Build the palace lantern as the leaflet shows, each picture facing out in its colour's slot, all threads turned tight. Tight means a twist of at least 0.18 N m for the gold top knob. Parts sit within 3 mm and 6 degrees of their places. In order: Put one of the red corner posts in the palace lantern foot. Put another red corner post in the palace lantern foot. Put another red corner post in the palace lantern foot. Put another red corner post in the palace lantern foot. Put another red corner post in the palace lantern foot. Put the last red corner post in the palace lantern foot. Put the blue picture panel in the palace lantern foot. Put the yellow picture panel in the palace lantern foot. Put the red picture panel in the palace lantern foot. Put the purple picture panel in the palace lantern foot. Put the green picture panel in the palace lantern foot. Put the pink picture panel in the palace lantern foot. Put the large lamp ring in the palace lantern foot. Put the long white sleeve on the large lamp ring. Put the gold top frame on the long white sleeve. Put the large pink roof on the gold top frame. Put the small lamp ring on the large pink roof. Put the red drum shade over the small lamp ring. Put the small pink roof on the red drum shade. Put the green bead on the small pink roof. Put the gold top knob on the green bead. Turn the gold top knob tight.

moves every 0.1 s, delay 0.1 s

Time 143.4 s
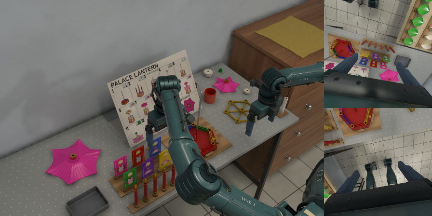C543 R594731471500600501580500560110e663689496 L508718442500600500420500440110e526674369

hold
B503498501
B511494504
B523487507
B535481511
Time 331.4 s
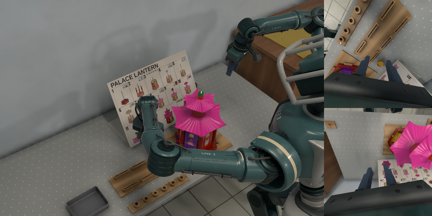C543 R578724543490599508436500423032e656674559 L493771481500600501409500541047e506699408

R526511528496500494500e519510506 L502511517500461500500
R516506518498500496500 L502511518500461500500
R510503511499500498500 L502512519500461500500
R506502507 L502513519500463500500
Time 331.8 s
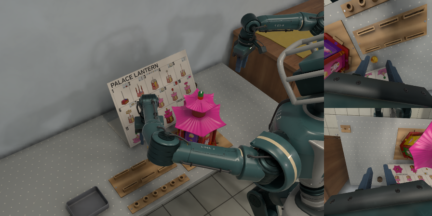C543 R589729555499600501436500423032e664679562 L494775489500600500401500486047e506699417

R504501506500500499500 L502513518500466500500
R502501503 L502514515500473500500e502504519
L501515511501480500500e502502514
L500514505501489500500e501503508
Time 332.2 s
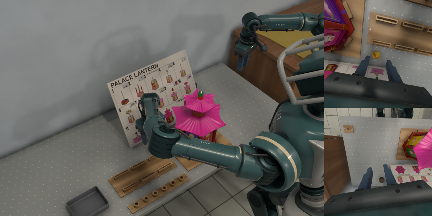C543 R591729558500600501436501423032e665680563 L494781496500600500419500441047e507701425

L500511501e500504503
L500508500500500500500e499506502
L500505500
L500503500
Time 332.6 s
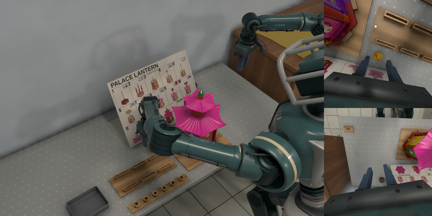C543 R591729558500600501436501423032e665680563 L495786497500600500425500434047e507703428

hold
hold
hold
L500504500
L500510499
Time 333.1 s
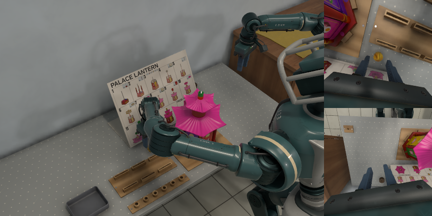C543 R591729558500600501436501423032e665680563 L495786497500600500425500434047e507704428

L500518499
L500523500500500501500
L500521500
L500514500
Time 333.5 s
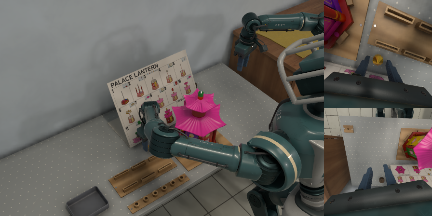C543 R591729558500600501436501423032e665680563 L495793497500600500425500434047e507707429

L500507500
hold
hold
L500500500500500500460
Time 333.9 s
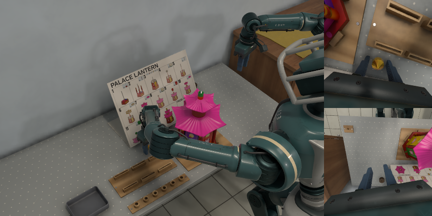C543 R591729558500600501436501423032e665680563 L495797497499600500425500434047e507709430

L500500500500500500460
L500500500500500500460
L500500500500500500463
hold
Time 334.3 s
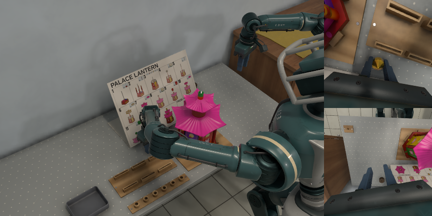C543 R591729558500600501436501423032e665680563 L495797497499600500425500434029e507709430

hold
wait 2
L500492500
L500483500500499500500e500490498
L501470501500495500500e501481496
